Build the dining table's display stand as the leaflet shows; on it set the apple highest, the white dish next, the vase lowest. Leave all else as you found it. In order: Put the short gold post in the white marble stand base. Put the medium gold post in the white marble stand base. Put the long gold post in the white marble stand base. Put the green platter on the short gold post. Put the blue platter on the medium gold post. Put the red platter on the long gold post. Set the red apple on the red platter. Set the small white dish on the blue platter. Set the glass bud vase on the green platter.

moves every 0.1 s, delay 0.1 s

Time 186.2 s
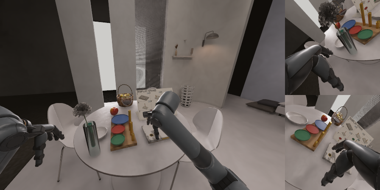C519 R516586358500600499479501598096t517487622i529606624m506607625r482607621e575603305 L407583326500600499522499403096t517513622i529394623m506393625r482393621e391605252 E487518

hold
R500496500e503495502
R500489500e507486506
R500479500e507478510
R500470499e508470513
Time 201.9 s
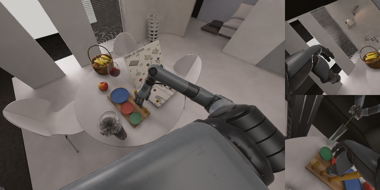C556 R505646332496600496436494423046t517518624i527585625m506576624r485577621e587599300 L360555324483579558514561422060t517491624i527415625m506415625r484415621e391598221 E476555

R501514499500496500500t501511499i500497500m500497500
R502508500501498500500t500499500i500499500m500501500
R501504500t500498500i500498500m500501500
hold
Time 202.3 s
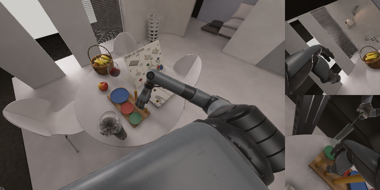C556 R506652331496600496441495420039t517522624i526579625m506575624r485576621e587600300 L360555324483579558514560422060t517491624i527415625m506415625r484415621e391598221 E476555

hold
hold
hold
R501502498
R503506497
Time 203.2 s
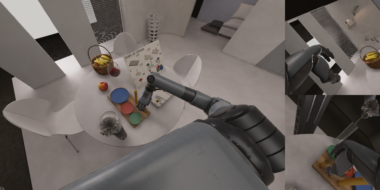C556 R508658328497600495440495420042t517518624i526576625m506576624r485576621e588601297 L360555324483579558514561422060t517491624i527415625m506415625r484415621e391598221 E476555

R504516496
R501513498
R500509500
R500506500t500503500i500497500m500498500r500497500
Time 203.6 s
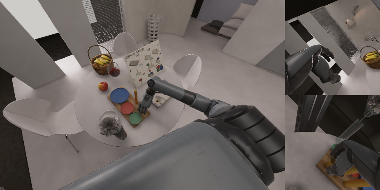C556 R509664327497600495440494420042t517518624i526576625m506576624r485576621e587602296 L360555324483579558514561422060t517491624i527415625m506415625r484415621e391598221 E476555

R500504500t500508500i499491500m500492500r501491500
R500503499t500512500i499487500m500488500r501488500
Rt500511500i499487500m500488500r501488500
R500500500t500511500i499493500m500489500r501494500
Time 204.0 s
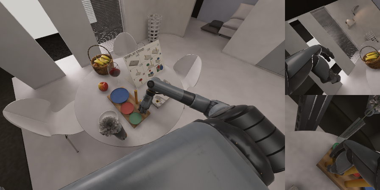C556 R509666327497600495441495420020t517528624i525564625m506565624r486565621e587603296 L360555324483579558514561422060t517491624i527415625m506415625r484415621e391598221 E476555

Rt500503500i499494500m500495500r501494500
Rt500499500i500498500m500501500r500495500
Rt501510496i499492497m500498498r501494500
Rt502522492i499488495m500495497
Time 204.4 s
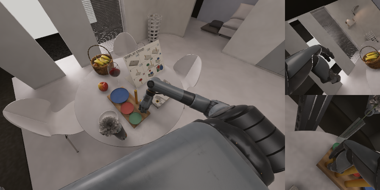C556 R509665327497600495440495420014t517530624i525560625m506562624r486558621e587603296 L360555324483579558514561422060t517491624i527415625m506415625r484415621e391598221 E476555

Rt502518494i499491496m500495498
Rt502515495i499491497m500495498r500498500
Rt502515495m500494498
hold
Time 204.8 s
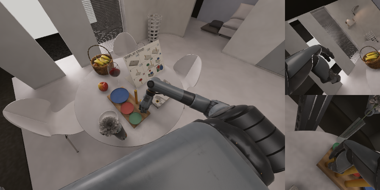C556 R509666327497600495440495420011t516533623i525559624m506562624r487555621e587603296 L360555324483579558514561422060t517491624i527415625m506415625r484415621e391598221 E476555

Rt503517494i499489496m500493498
R500499500t503519493i499488495
R500498500t503520493i499487495m500492497
R500496500
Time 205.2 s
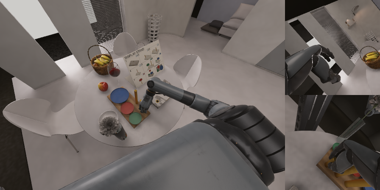C556 R509665327497600495440495420010t516533623i525559624m506562625r487555621e587603296 L360555324483579558514561422060t517491624i527415625m506415625r484415621e391598221 E476555

R500494500
R500489500i499488496
R500484500
R500480500
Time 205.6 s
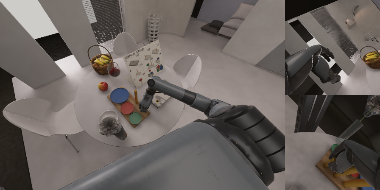C556 R509661327497600495441495420010t516533623i525559625m506562624r487555621e588602296 L360555324483579558514561422060t517491624i527415625m506415625r484415621e391598221 E476555

R500478500
R500481499
R500485500
R500492500
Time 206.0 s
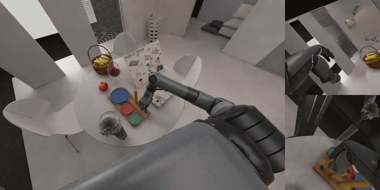C556 R509652327497600496440495420010t516533623i525559625m506562624r487555621e590599297 L360555324483579558514561422060t517491624i527415625m506415625r484415621e391598221 E476555

R500497500
hold
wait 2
R504499500
R508499502
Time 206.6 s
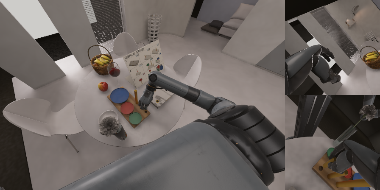C556 R509652327497600495440494420010t516533623i525559625m506562624r487555621e590599297 L360555324483579558514561422060t517491624i527415625m506415625r484415621e391598221 E476555

R515499506
R522500511
R528502519500499501500
R531504527
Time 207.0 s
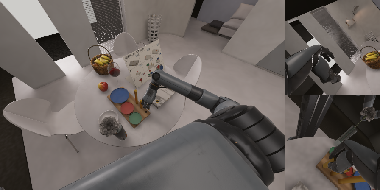C556 R517652331497600495441494420010t516533623i525559625m506562624r487555621e594596296 L360555324483579558514561422060t517491624i527415625m506415625r484415621e391598221 E476555

R529506531
R526506533
R521506530500500500500t504521492i499487495m500491496
R516504524t504524491i499485494m500490496
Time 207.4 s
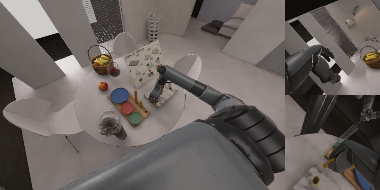C556 R529654344496600495441494419010t517533623i525559625m506562624r487555621e593594300 L360555324483579558514561422060t517491624i527415625m506415625r484415621e391598221 E476555

R510503516501500500500t504527489i499483493m500489495
R505502509t503521492i499487495m500491496
R502501504t503519493i499488495
hold
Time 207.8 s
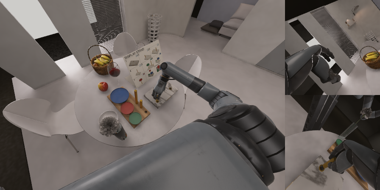C556 R533656350495600496441494419010t517533623i525559625m506562624r487555621e592594302 L360555324483579558514561422060t517491624i527415625m506415625r484415621e391598221 E476555

hold
hold
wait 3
R501501500
R503503500
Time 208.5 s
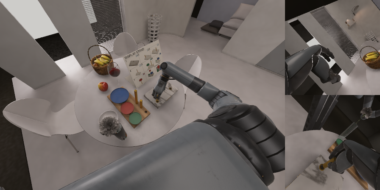C556 R533656351496600496441494419010t517533623i525559624m506562624r487555621e592594302 L360555324483579558514561422060t517491624i527415625m506415625r484415621e391598221 E476555

R504505501
R503506501
R501507501
R500507500
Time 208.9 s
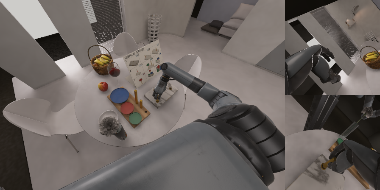C556 R534658351496600496441494419010t517533623i525559624m506561624r487555621e591594302 L360555324483579558514561422060t517491624i527415625m506415625r484415621e391598221 E476555

R498506499
R497506499
R498506499
R499505499
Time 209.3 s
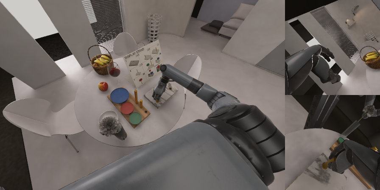C556 R534661351496600496441494419010t517533623i525559624m506561624r487555621e590595302 L360555324483579558514561422060t517491624i527415625m506415625r484415621e391598221 E476555

R500504500
R500503500
hold
hold
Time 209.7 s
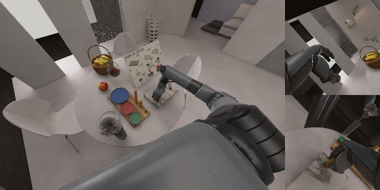C556 R533663351496600496441494419010t517533623i525559624m506561624r487555621e590596302 L360555324483579558514561422060t517491624i527415625m506415625r484415621e391598221 E476555

hold
R500502500
R500504500
R500506500
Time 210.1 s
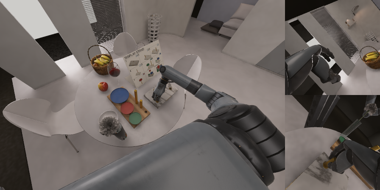C556 R534664351496600496441494419010t517533623i525559624m506561624r487555621e589596302 L360555324483579558514561422060t517491624i527415625m506415625r484415621e391598221 E476555

R500508500
R500508500
R500506500
R500506500t503522492i499486495m500490496
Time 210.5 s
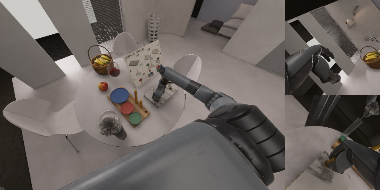C556 R534666351496600496441494419010t517533623i525559624m506561624r487555621e588597302 L360555324483579558514561422060t517491624i527415625m506415625r484415621e391598222 E476555

R499506500t502518494i499489496m500492497
Rt501506498i500496499m500497499
R500505500t500499500i500501500m500501500r500501500
Rt500499500i500502500m500502500r500502500
Rt500499500i500502500m500502500r500503500
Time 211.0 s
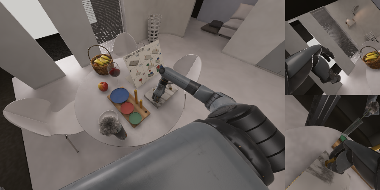C556 R534667351496600496441494419014t517531623i525560625m506563624r487556621e588597302 L360555324483579558514561422060t517491624i527415625m506415625r484415621e391598221 E476555

Rt500498500i500502500m500502500r500503500
R499499499t500495500i501507500m500506500r499507500
R500495499t500488500i501514500m500511500r498517500
R500490500t500488500i501513500m500511500r499514500
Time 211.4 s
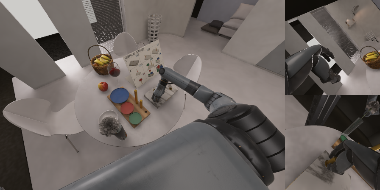C556 R534666351496600496441494419026t517526623i525567625m506569624r486564621e589597302 L360555324483579558514561422060t517491624i527415625m506415625r484415621e391598221 E476555

R500483500t500492500
R500478500r499506500
R501477500
R500481500
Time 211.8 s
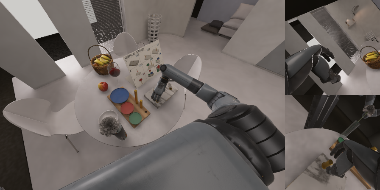C556 R534658351496600496441494419041t517518623i526576625m506576624r485576621e591594302 L360555324483579558514561422060t517491624i527415625m506415625r484415621e391598221 E476555

R500488500
R500495500
hold
hold
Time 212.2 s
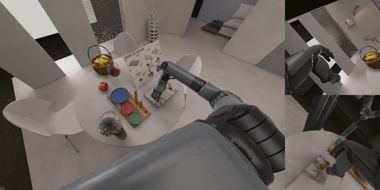C556 R534655351496600496441494419042t517518623i526576625m506576624r485576621e592593302 L360555324483579558514561422060t517491624i527415625m506415625r484415621e391598221 E476555

R496495498500499501500
R491489495499497501500
R483482491499495501500
R474476487499493501500
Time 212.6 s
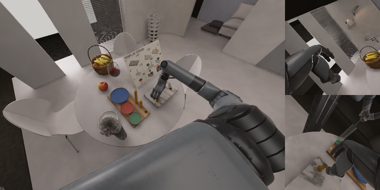C556 R529650349494600495445493417042t517518623i526576625m506576624r485576621e591593303 L360555324483579558514561422060t517491624i527415625m506415625r484415621e391598221 E476555

R466474485499491501500
R460474485500491501500e486497515
R457479486500492500500e483493519
R456484487500493499500e477497519
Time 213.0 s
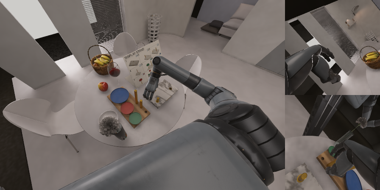C556 R513640343495600494456492411042t517518623i526576625m506576624r485576621e586592309 L360556324483579558514561422060t517491624i527415625m506415625r484415621e391598221 E476555

R460491489500494499500e474503515
R466496492501495499500
R476499495501497499500
R486500497501498499500
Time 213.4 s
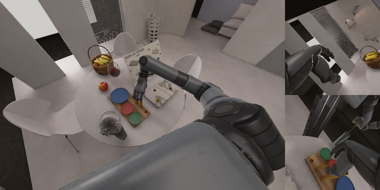C556 R498637339497600495463494407042t517518623i526576625m506576624r485577621e576593314 L360556324483579558514560422060t517491624i527415625m506415625r484415621e392598221 E476555

hold
R499500500
hold
hold
hold
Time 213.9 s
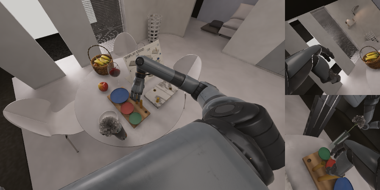C556 R496637339498600495463495407042t517518623i526576625m506576624r485577621e574593315 L360556324483579558514561422060t517491624i527415625m506415625r484415621e391598221 E476555

R502503500
R503507499
R505513499
R506517499
R505519498
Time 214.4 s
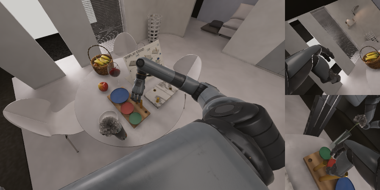C556 R498641339498600495463495407042t517518623i526576625m506576624r485577621e575594314 L360556324483579558514561422060t517491624i527415625m506415625r484415621e391598221 E476555

R504519498
R503517499500500499500
R502514499
R501510499
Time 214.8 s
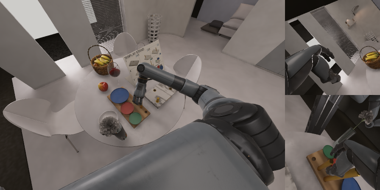C556 R500649338498600495463495407042t517518623i526576625m506576624r485577621e575596312 L360556324483579558514561422060t517491624i527415625m506415625r484415621e391598221 E476555

R500507500t500503500i500498500m500498500r500497500
R500504500t500508500i499492500m500492500r501491500
R500502500t500512500i499489500m500489500r501487500
R500501500t500510500i499488500m500489500r501487500
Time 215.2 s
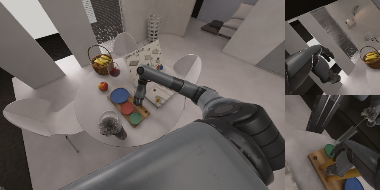C556 R500652338499600495463495407032t517522623i526571625m506571624r485571621e575597312 L360556324483579558514561422060t517491624i527415625m506415625r484415621e391598221 E476555

Rt500509500i499489500m500489500r501494499
Rt500507500i500495500m500496500r501494499
Rt500502500i500496500m500496500
Rt501508497i500494498m500498499r500495500
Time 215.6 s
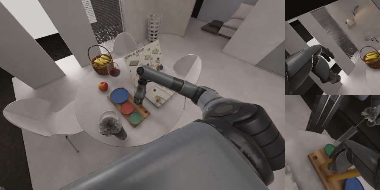C556 R500652338499600495463495407014t517531624i525561625m506562625r486560621e575597312 L360556324483579558514561422060t517491624i527415625m506415625r484415621e391598221 E476555

Rt502519493i499488495m500495497
Rt503525490i499485494m500494497
Rt503520493i499488496
Rt503516495i499489497r500498500
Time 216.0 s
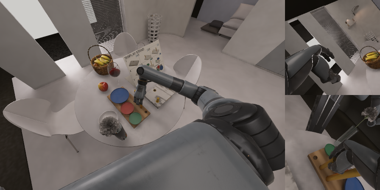C556 R500652338499600495463495407011t516533622i525560624m506561624r487557621e575597312 L360556324483579558514560422060t517491624i527415625m506415625r484415621e391598221 E476555

Rm500493498
Rt503517495i499488496
R500499500t503519493i499487495m500493497
R500497500
R500495500t504520493m500493497
R500494499
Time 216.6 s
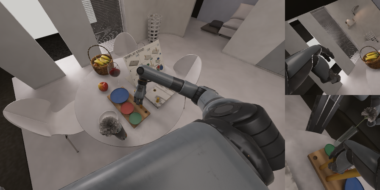C556 R500651338499600495463495407011t516533623i525559625m506561624r487555621e575597312 L360556324483579558514560422060t517491624i527415625m506415625r484415621e391598221 E476555

R500490499
R500484500
R500480500t504523491i499486494m500492496
R500478500t505526489i499484493m500491496
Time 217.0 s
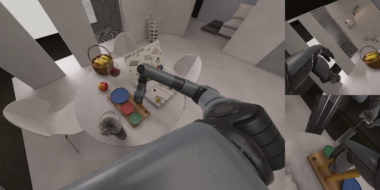C556 R500646338498600495463495407011t516533623i525559625m506561624r487555621e576595312 L360556324483579558514561422060t517491624i527415625m506415625r484415621e391598221 E476555

R501480500t505528488i499483493m500490496
R500485500
R500491500
hold
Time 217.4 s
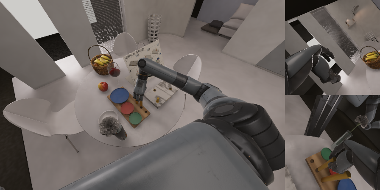C556 R500639338498600495463495407010t516534623i525559625m506561625r487555621e577593314 L360556324483579558514561422060t517491624i527415625m506415625r484415621e391598221 E476555

hold
hold
R504497498
R509495498
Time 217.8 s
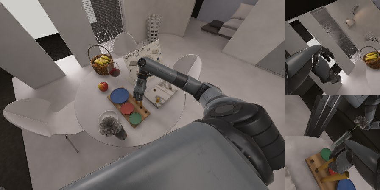C556 R501638338499600495463495407010t516534622i525559625m506561625r487555621e577593313 L360556324483579558514560422060t517491624i527415625m506415625r484415621e391598221 E476555

R519491498500503500500
R529487498500505500500
R539486500500509500500
R545485503499513501500
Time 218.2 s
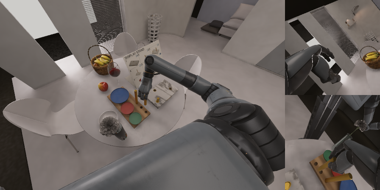C556 R512633337498600496456495410010t516534622i525559625m506561625r487555621e589590308 L360556324483579558514561422060t517491624i527415625m506415625r484415621e391598221 E476555

R548487508499515501500
R547490514499516500500
R545493519499517499500
R544495524500517500500
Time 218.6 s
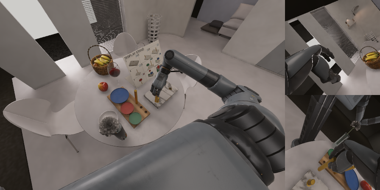C556 R532628343496600495436494424010t516534622i525559625m506561625r487555621e603582299 L360556324483579558514561422060t517491624i527415625m506415625r484415621e391598221 E476555

R542499528500517500500
R540502532500517500500
R536505535500516500500
R534508538500516500500e498497506
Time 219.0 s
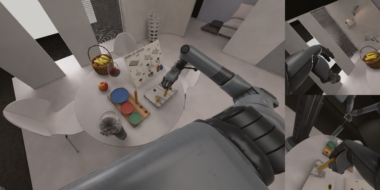C556 R550629356494600496418493443010t516534622i525559625m506561625r487555621e606580296 L360556324483579558514561422060t517491624i527415625m506415625r484415621e391598221 E476555

R529511540500516499500
R526513540500517499500
R522516539500517500500t506526489m500489495
R518518536501516500500
